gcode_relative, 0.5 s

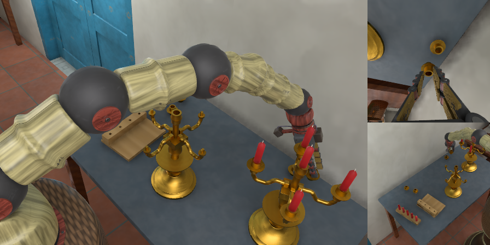R 873 -211 831, 23 -39 -89, 87 50 0, 26. Base. Camera 64 -450 1700, 48 53 -70, 77 -64 4

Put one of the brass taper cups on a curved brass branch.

G91 G1 X-67.6 Y73.0 Z54.0 A-1.4 B-0.9 C-0.1 S0.3
